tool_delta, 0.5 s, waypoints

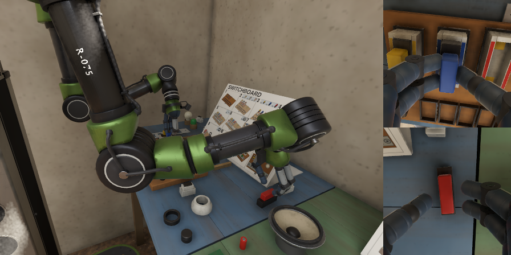R 231 340 454, 20 97 13, 52 0 -85, 29, tips 0 -23 145, 12 22 146, -12 23 147. L -78 331 771, -7 99 7, 45 10 -89, 9, tips 0 15 144, 12 -12 146, -12 -12 146. Base. Camera 1226, 1 36 93, 100 -3 0

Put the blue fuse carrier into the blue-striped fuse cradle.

R500500500500500500501t500500500i500500500m500500500 L500501516500500500491t500475488i500523488m500524487 B500500500
